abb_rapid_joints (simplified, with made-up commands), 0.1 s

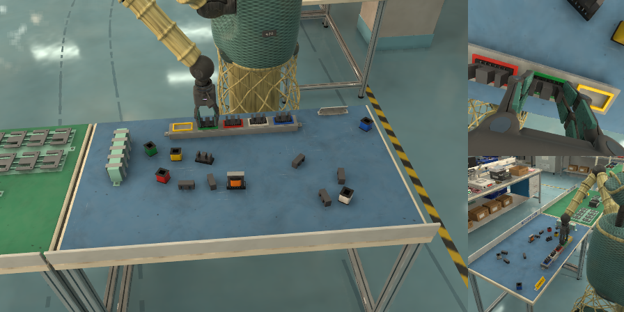R joints 145 44 10 138 -86 -42 71, 485 -306 63, 0 0 -100, -9 -100 0, 55. Torso joints 615. Base. Camera 1687 -350 1027, -71 8 -70, 15 99 -4
MoveAbsJ [145.2,44.2,9.9,138.0,-86.1,-41.7,70.5], v10, fine, tool0;
g_MoveTo 55.1;
Set_torso [614.9];
Set_base [0.0,0.0,0.0];

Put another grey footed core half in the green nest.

MoveAbsJ [145.0,44.2,9.9,138.1,-86.5,-41.5,70.8], v30, fine, tool0;
g_MoveTo 69.6;
